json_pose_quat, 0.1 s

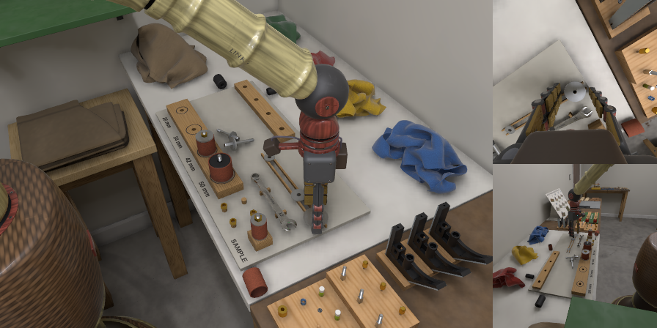R 628 -221 40, 0 -1 -100, -50 -86 0, 62. Base. Camera 310 -681 705, 27 67 -69, 90 -43 -7
{"arm": {"position": [0.628, -0.221, 0.040], "rotation": [0.003, 0.965, -0.261, 0.003], "gripper": 0.062}, "base": [0.000, 0.000, 0.000]}

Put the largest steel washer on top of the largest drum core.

{"arm": {"rotation": [0.003, 0.965, -0.261, 0.004], "gripper": 0.042}}
